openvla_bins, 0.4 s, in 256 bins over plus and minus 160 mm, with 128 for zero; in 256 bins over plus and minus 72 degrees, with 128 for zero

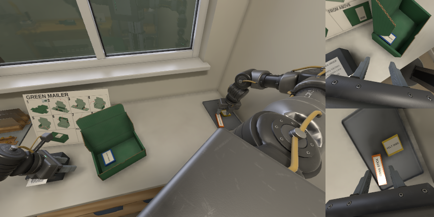R 379 27 848, 1 56 83, 100 4 -4, 46. L -380 223 537, 21 40 89, 85 37 -37, 51. Base. Camera 1469, 0 -70 -71

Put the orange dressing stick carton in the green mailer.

128 134 135 128 128 128 108 128 128 128 128 128 128 119 128 128 128
